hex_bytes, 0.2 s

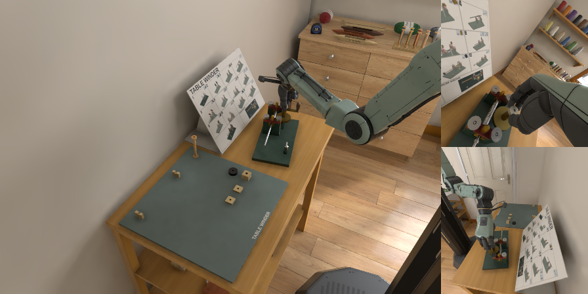R 250 835 1198, 0 100 1, 36 0 93, 13, tips 15 41 147, 32 72 149, 10 76 150, -14 51 68. Base. Camera 976, -1 66 75, 100 2 0

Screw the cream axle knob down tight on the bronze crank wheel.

8067FB7FE7F380C95FFFF800800800800800800800800800800800800800800800
